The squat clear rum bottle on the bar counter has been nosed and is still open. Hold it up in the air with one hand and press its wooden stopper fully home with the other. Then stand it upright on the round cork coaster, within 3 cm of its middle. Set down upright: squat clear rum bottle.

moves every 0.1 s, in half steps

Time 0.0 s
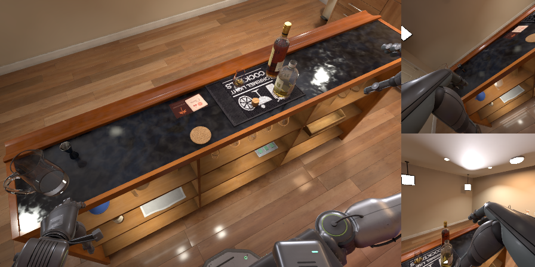C556 R627619384462570560545457578114t518487647i525624648m505625649r485625645l467623622e697653318 L414685293500600500545500411114t518513647i525376648m505376649r485375645l467377622e424627183

R500498497 L500498497
R499502504
R496506515500502503500
R490516536500504506500
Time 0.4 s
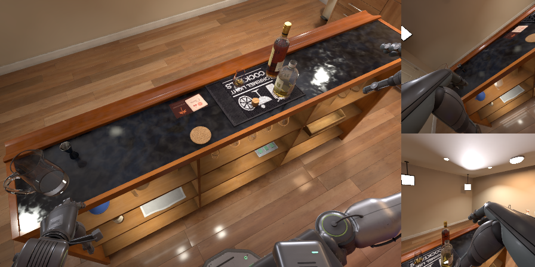C556 R627619386462570561546457578114t518487647i525624648m505625649r485625645l467623622e696653319 L414685293500600500545500411114t518513647i525376648m505376649r485375645l467377622e424627183

R485528561499508507500 L501500498
R479544584498512512500
R476558600498514514500
R475568604500514516500
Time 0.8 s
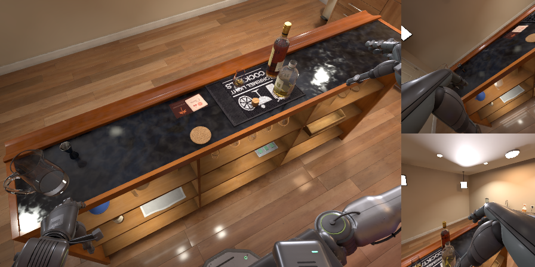C556 R623627401461568562554462575114t518487647i525624648m505625649r485625645l467623622e694655328 L414685293500600500545500411114t518513647i525376648m505376649r485375645l467377622e424627184

R475576607500514516500
R476584606501516517500
R480590601502516520500
R481596594502516520500
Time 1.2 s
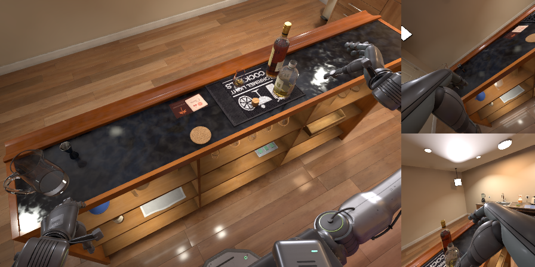C556 R619642420460564566564468570114t518487647i525624648m505625649r485625645l467623622e691665343 L415685293500600500545500411114t518513647i525376648m505376649r485375645l467377622e424627183

R486602588502514520500
R487608581503514521500
R491614576503516521500
R493618567505516522500
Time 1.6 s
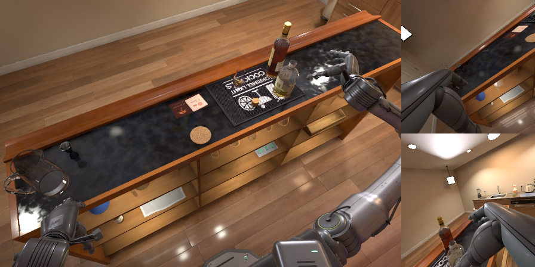C556 R616660434458558570573475564114t518487647i525624648m505625649r485625645l467623622e689676351 L415685293500600500545500411114t518513647i525376648m505376649r485375645l467377622e424628183

R495624561503516524500
R500628552503516524500
R502630544505516525500
R507634535505516525500
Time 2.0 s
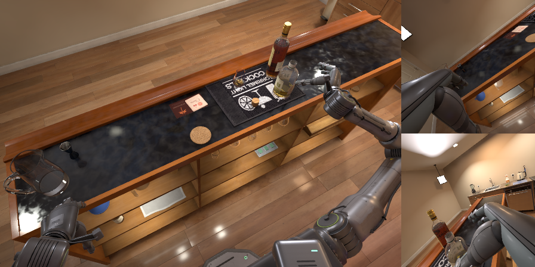C556 R616682444457549575581485556114t518487647i525624648m505625649r485625645l467623622e688694357 L415685293500600500545500411114t518513647i525376648m505376649r485375645l467377622e424628183

R511636525506516526500
R513630516505516525500
R515618507505516525500
R514594502504514519500
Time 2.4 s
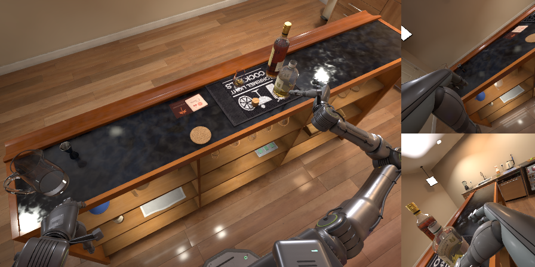C556 R618704448457540581587496548114t518487647i525624648m505625649r485625645l467623622e687713356 L415685293500600500545500411114t518513647i525376648m505376649r485375645l467377622e424628183

R511568496502510513500
R507538495502506507500
R504516495
hold
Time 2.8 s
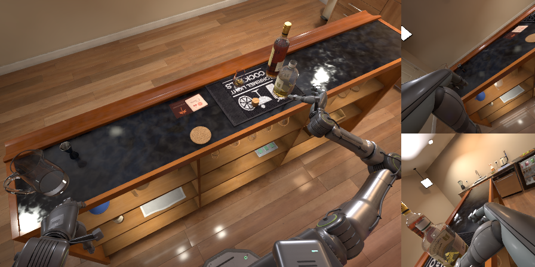C556 R619711448458537583589500545114t518487647i525624648m505625649r485625645l467623622e687723355 L415685293500600500545500411114t518513647i525376648m505376649r485375645l467377622e424628183

hold
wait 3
R501494496
hold
hold
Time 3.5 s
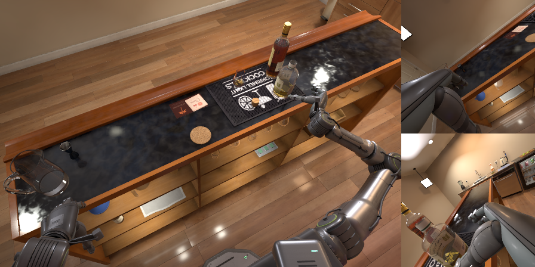C556 R619710448458537583589500545114t518487647i525624648m505625649r485625645l467623622e687722355 L415685293500600500545500411114t518513647i525376648m505376649r485375645l467377622e424628183

hold
R500498497
R497500503
R492502512
R484506528
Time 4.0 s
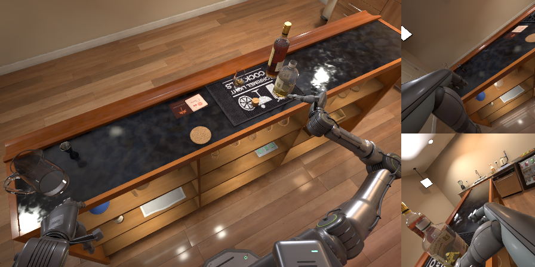C556 R619711449458538583589500545114t518487647i525624648m505625649r485625645l467623622e686724355 L415685293500600500545500411114t518513647i525376648m505376649r485375645l467377622e424628183

R475510545
R468516559
R462518567
R460520566
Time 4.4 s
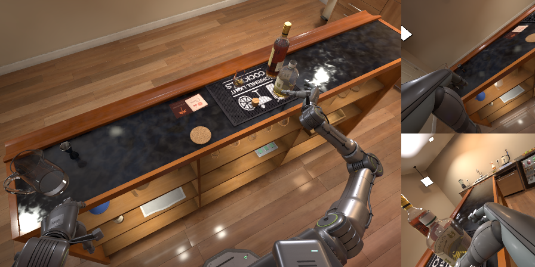C556 R613714459458538582589500545114t518487647i525624648m505625649r485625645l467623622e675737362 L415685293500600500545500411114t518513647i525376648m505376649r485375645l467377622e424627183

R463518563
R468516557
R472512552
R477510543
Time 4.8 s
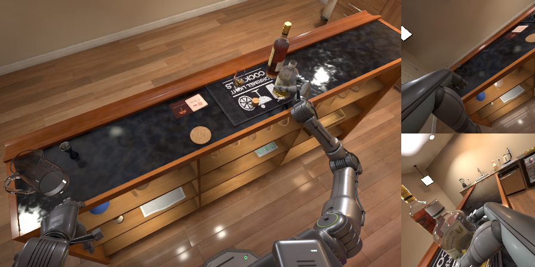C556 R608717470458538582589500546114t518487647i525624648m505625649r485625645l467623622e661746368 L415685293500600500545500411114t518513647i525376648m505376649r485375645l467377622e424628183

R479508534
R485506524
R491502514
R496500505
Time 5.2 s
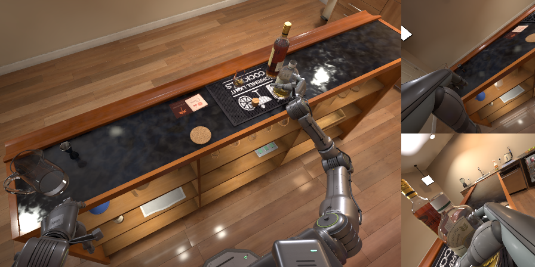C556 R605718474458538583589500545114t518487647i525624648m505625649r485625645l467623622e654749371 L415685293500600500545500411114t518513647i525376648m505376649r485375645l467377622e424628183

hold
R501498498
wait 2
Rt500503501i500497501m500497500r500497500l500498501
Rt500507501i500493501m500493500r500493500l500495503
Rt500510501i500490501m500490500r500490500l500493504
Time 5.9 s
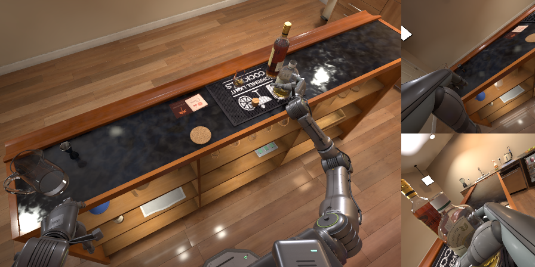C556 R605718474458537583589500545112t518491648i525620650m505621649r485622645l467621624e654749371 L415685293500600500545500411114t518513647i525376648m505376649r485375645l467377622e424628183

Rt500510500i500490500m500489500r500490500l500493503
Rt500510500i500491499m500490500r500490500l501493503
Rt500510500i500491500m500490500r500490500l500494503
Rt500510500i500490500m500490500r500489500l500494502
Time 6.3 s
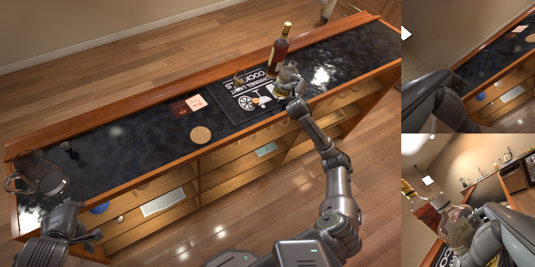C556 R605718474458537583589500545086t518504648i525607649m505608649r485608645l468609629e654749371 L415685293500600500545500411114t518513647i525376648m505376649r485375645l467377622e424628183

Rt500499500i500490500m500489500r500489500l500492501
Ri500495500m500501500r500501500l500491500
Rt500517500i500497500m500498500r500499500l500498500
Rt501538497i500491500m500495499r500498500
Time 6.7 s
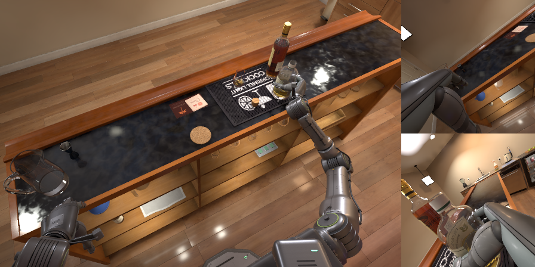C556 R605718475458537583589500545081t518503648i525600649m505603649r485605645l467601630e654749371 L415685293500600500545500411114t518513647i525376648m505376649r485375645l467377622e424628183

Rt503549492i499483498m500489498r500494500
R501494498t502544493i499481498m500488498l500496501
R504488498t502544492i500478498m500484498
R498476496499498502500i500478498
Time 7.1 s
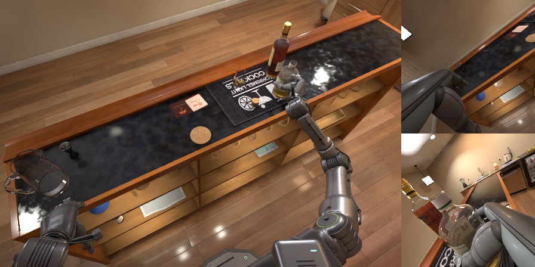C556 R605718474458538583589500545076t519508648i524601649m504604649r485606645l467603630e653749371 L414685293500600500545500411114t518513647i525376648m505376649r485375645l467377622e424628183

R492460491499496502500r501493500l501497501
R473442480502490501500
R453432466502484501500
R432432453500478500500
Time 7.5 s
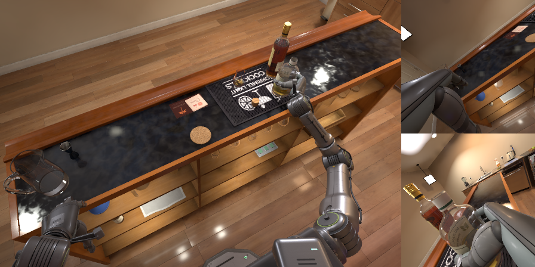C556 R601712473454537581587501549076t518509648i524601649m504604649r485606645l467603630e654745373 L415685294500600500545500411114t518513647i525376648m505376649r485375645l467377622e424628183

R414434443500472500500
R404440437498468499500
R398446435500466500500
R398446435500466500500
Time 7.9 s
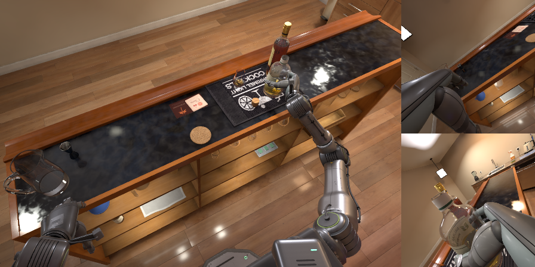C556 R585702463441538572578501563076t518509648i524601649m504603649r485606645l467603630e649742377 L415685293500600500545500411114t518513647i525376648m505376649r485375645l467377622e424628183

R397446433500466500500l502498500
R397446433500464500500
R397448433500464500500
R397452436500464500500
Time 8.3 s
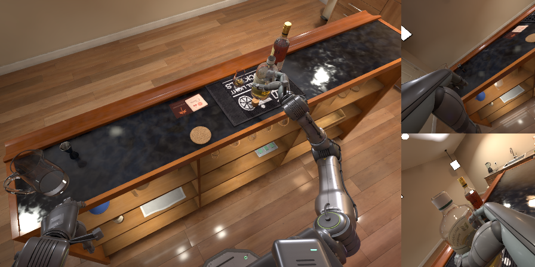C556 R567694452428537559563501577076t518509648i524601649m504604649r485606645l467603630e640740382 L415685293500600500545500411114t518513647i525376648m505376649r485375645l467377622e424628183

R397460436501466498500
R395476435500466497500
R392494435498468499500
R391508437500468500500
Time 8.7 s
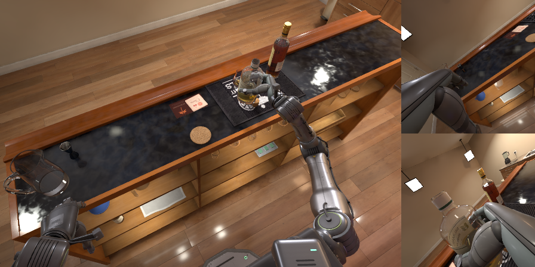C556 R548690440418538544547500588076t518509648i524601649m504604649r485606645l467603630e627741386 L414685293500600500545500411114t518513647i525376648m505376649r485375645l467377622e424628183

R391518437500468500500
R391522437500468500500
R391526437500470500500
R391526437500470500500t501544492l501497501
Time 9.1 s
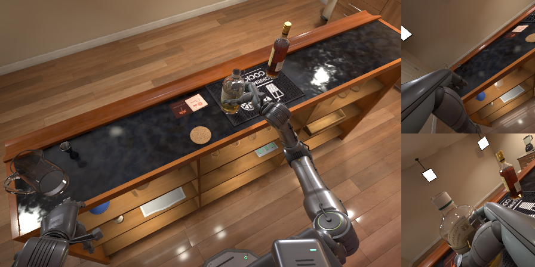C556 R529694430412537528530500595076t518509648i524601649m504604649r485606645l467603630e609750384 L414685293500600500545500411114t518513647i525376648m505376649r485375645l467377622e424628183

R391526437500470500500
R391526437500470500500
R391526437500470500500
R391526437500470500500
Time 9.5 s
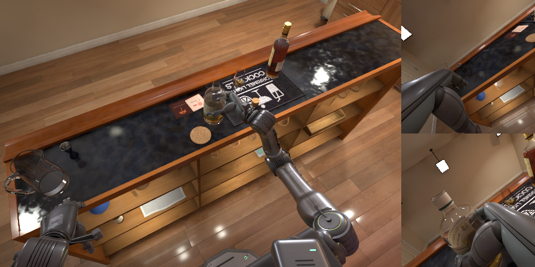C556 R509700419408537512513500599076t517509648i524601649m504604649r485606645l467604630e590758378 L414685293500600500545500411114t518513647i525376648m505376649r485375645l467377622e424628183

R390526438498470499500
R390526438498470499500
R391526440500468500500
R393526438500468500500
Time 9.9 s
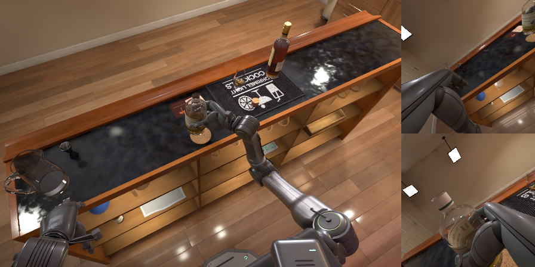C556 R489705408407537495495500600076t517509648i524601649m504604649r485606645l467604630e571764368 L414685293500600500545500411114t518513647i525376648m505376649r485375645l467377622e424628183

R393526438500470500500
R399526440500472500500
R405528446500474500500
R425532455500478500500
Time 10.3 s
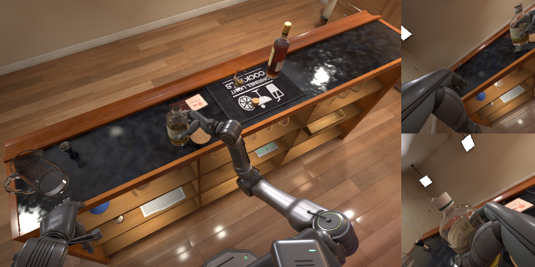C556 R470711397410537479478500597076t517509648i524601649m504604649r485606645l467604630e557767357 L414685293500600500545500411114t518513647i525376648m505376649r485375645l467377622e424628183

R446536468500484500500
R473536480
R491532489
R501522496
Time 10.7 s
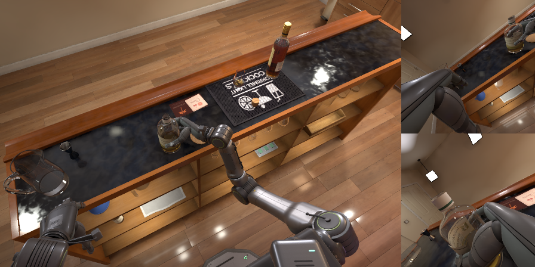C556 R463718392411537473471500596076t517509648i524601649m504604649r485606645l467604630e552771350 L414685293500600500545500411114t518513647i525376648m505376649r485375645l467377622e424628183

R504512498
R504504498
R504498498501500498500
hold
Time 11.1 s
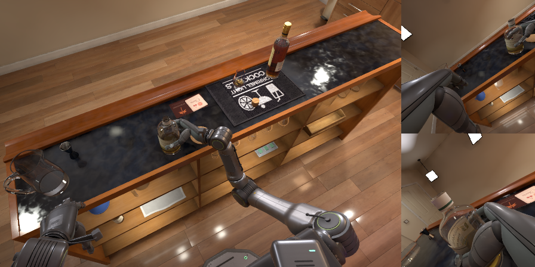C556 R462720392411537473471500596076t517509648i524601649m504604649r485606645l467604630e552772348 L414685293500600500545500411114t518513647i525376648m505376649r485375645l467377622e424628183

hold
R506498500500500500500t501534496i500484499m501488498r500495500l501498500 L499498502504500498500
R506496500t500511500i500494500m500496500r500498500l500499500 L494500508507500495500
Rt500499500i500501500m500501500r500501500l500501500 L483504517515502489500
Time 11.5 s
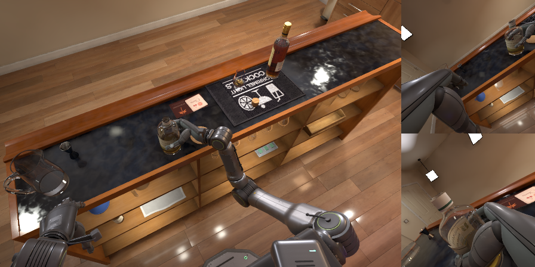C556 R463720392411538473471500596077t517508648i525601649m504604649r485606645l467604630e553772348 L414685294501600502545501411114t518513647i525376648m505376649r485375645l467377622e422629183

L475508526520502483500
R506496500t501501500i500501500m500501500r500501500 L467514535525504479500
Rt501501500i500501500m500501500r500501500l500501500 L465518544528502476500
R507498501t501499500i500503500m500503500r500503500l500503499 L466522553530502473500
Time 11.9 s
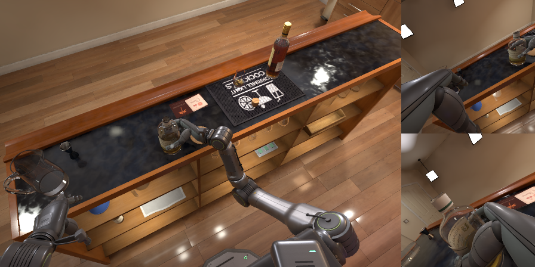C556 R463720392411538473471500596081t517505648i524603649m504605649r485608645l467605630e553772349 L409687300513598515544508411114t518513647i525376648m505376649r485375645l467377622e407646183

R509496502t501494500i500507500m500506500r500506500l500505498 L469526558530502471500e409642530
R509496502t501491500i500510500m500509500r500509500l500508497 L475528557529502472500e411654543
R509496502t501490500i500510500m500510500r501511500l500508497 L479528556525500474500e425652549
R512494502t500491500i500509500m501510499r501510500l500508497 L485528555522500474500
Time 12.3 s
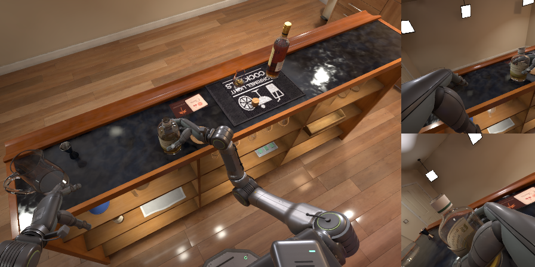C556 R464719393411538473471500596100t518496648i525614649m504615649r485618645l467614627e554772349 L404692311529591530545515412114t518513647i525376648m505375649r485375645l467377622e393671189

R519492503t500492500i500508500m501510500r500507500l500509496 L491532563522500471500
R529490506t500494499i500506500l500507496 L496536573523502470500
R542488512i500504499m500503500 L502540581523502467500
R558484518 L509540586523502467500
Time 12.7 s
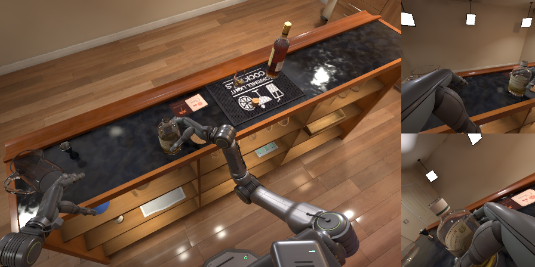C556 R467718394411538473471500596114t518488647i525622649m505625649r485625645l467622622e557772352 L403698324545579541548518414114t518513647i525376648m505375649r485375645l467377622e384697201

R576480522 L519542592518502466500
R590478527l500499501 L528542594518502466500
R600478530502500501500 L538542600517502465500
R607478535506500500500l500500501 L548540604515502463500
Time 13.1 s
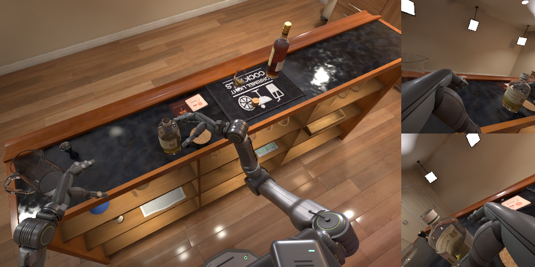C556 R481715398411538473471500596114t518488647i524620650m505624649r485625645l467622623e571771362 L407704340561563548550517415114t518513647i525376648m505375649r485375645l467377622e383724221

R612480537511500499500 L558538604513504463500
R617484541518500497500 L567536604510504464500
R620488544527498496500 L574532602508506465500
R622490548534498494500 L582528598507506467500
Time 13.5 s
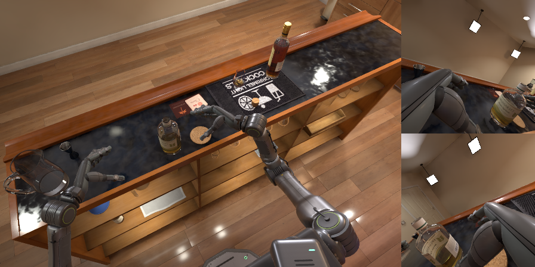C556 R500713405412541477471491595114t518487647i524620650m505625649r485625645l467622623e596767372 L418710359574545550551511414114t518513647i525376648m505375649r485375645l467377622e391746244

R622494551533500492500 L587524595506506468500
R621494552529502490500 L594520590505506470500
R618498555520506486500 L592514580502506473500
R616500561510508482500 L587510568502508476500
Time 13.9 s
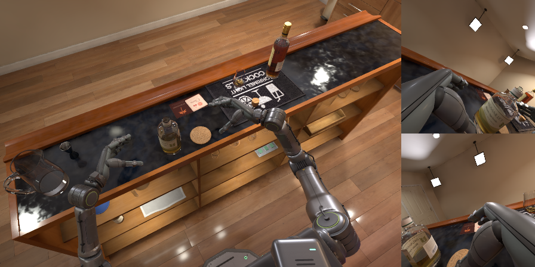C556 R521712415415550486471476593114t518487647i524620650m505625649r485625645l467622623e624760376 L433714375583529547548504412114t518513647i525376648m505375649r485375645l467377622e405760264

R612502566500510479500 L568506550501506483500
R609502569494512476500 L548504533500504487500
R609504569491514474500 L527500518
R609504569491514474500
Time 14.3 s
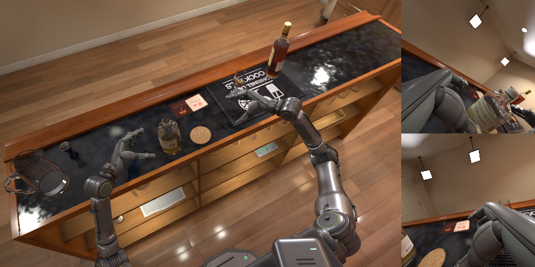C556 R540714427421561490474481595114t518487647i524620650m505625649r485625645l467622623e644747378 L443715382587521545546500411114t518513647i525376648m505375649r485375645l467377622e415765274

R608504570491514474500
R608502570491514474500
R608502570489514473500
R608502570489514473500
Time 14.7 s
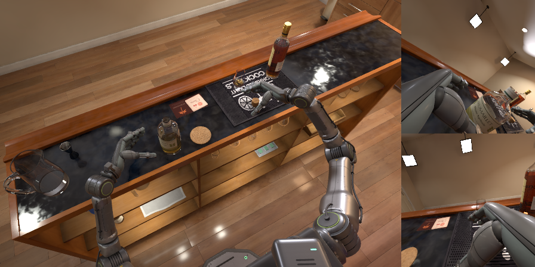C556 R559715440431572492480491598114t518487647i524620650m505625649r485625645l467622623e655735377 L444714383587521545546500411114t518513647i525376648m505375649r485375645l467377622e415765274

R600502564491514474500
R590502558492512478500
R569502542494510482500
R549500529498508487500
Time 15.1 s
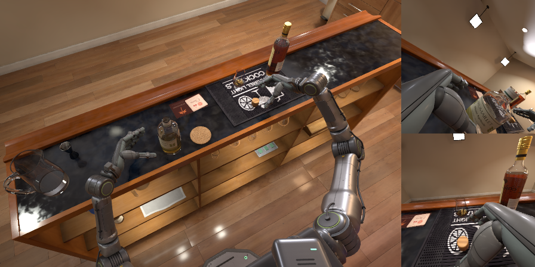C556 R576717451440580492486499599114t518487647i524620650m505625649r485625645l467622623e658727378 L444714383587521545546500411114t518513647i525376648m505375649r485375645l467377622e415765274

R525498513499504492500
hold
R501498498
hold
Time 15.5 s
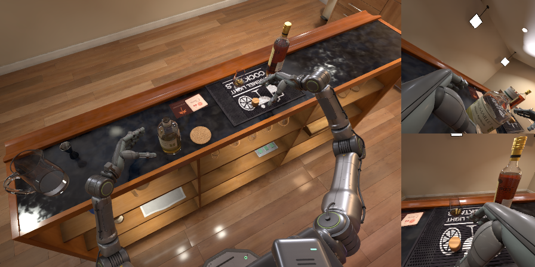C556 R579717453443582493488500599114t518487647i524620650m505625649r485625645l467622623e658726378 L444714383587521545546500411114t518513647i525376648m505375649r485375645l467377622e415765274

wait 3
L500498494
L498496493
hold
hold
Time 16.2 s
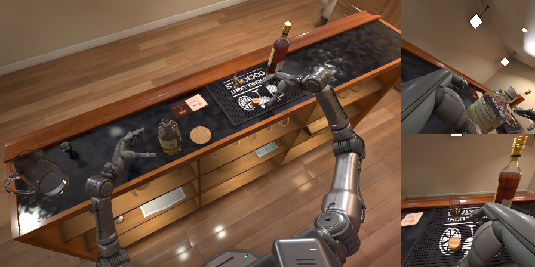C556 R579717453443582493488500599114t518487647i524620650m505625649r485625645l467622623e658726378 L444714382587521545546500411114t518513647i525376648m505375649r485375645l467377622e415765274

hold
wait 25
R498498496t500507501i501500500m500498500r500499500l500498501 L507502501
R495500496t500510501i501496500m500494500r500495500l500495502 L519504506
R491506495t500512501i500493500m500491500r500492500l500494503 L537508515
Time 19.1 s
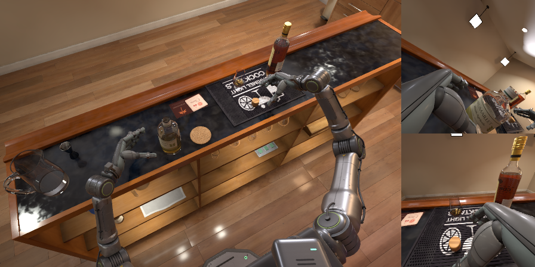C556 R579717453443582493488500599108t518494648i525617650m505622649r485623645l467617625e658726378 L445715383587521545546500411114t518513647i525376648m505375649r485375645l467377622e416765274

R488510495t500511500i500493499m500490500r500490500l500494503 L553512524
R485514496t500511500m500490500r500490500l500494502 L569516530
R485516496t500511500i500495499m500490500r500489500l500492503 L577518533
R481520494t500511500i500493499m500489500r500489500l500491502 L579516533
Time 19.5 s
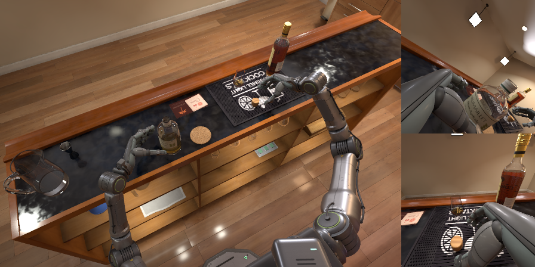C556 R577720453443582493488500599083t518508648i525609650m505609649r485609645l467608629e657728379 L455717388587521545546500411114t518513647i525376648m505375649r485375645l467377622e426770282

R478524492t500506500i500491500m500489500r500489500l500490501 L575516532
R472530492t500504500i500490500m500489500r500490500l500491500 L569514530
R471534494t500503500i500490500m500495500r500495500l500498499 L562514529
R471534494t500503500i500496500m500495500r500495500l500498500 L553510524
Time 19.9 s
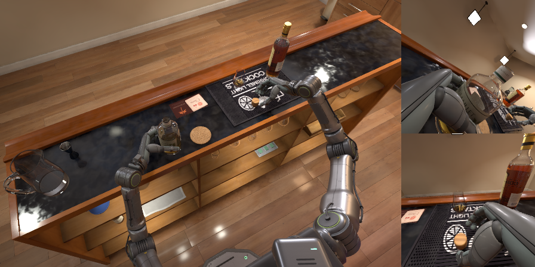C556 R573725452443582493488500599063t518515648i525597649m505596649r485597645l467597630e654733379 L468720394587521545546500411114t518513647i525376648m505375649r485375645l467377622e440775289

R475532492t500503500i500496500l500499500 L541508519
R482522493t500503500m500498500 L528504510
R488514495t501516498i500490499m500496499 L519502506
R495504496t500501500i500499500m500499500
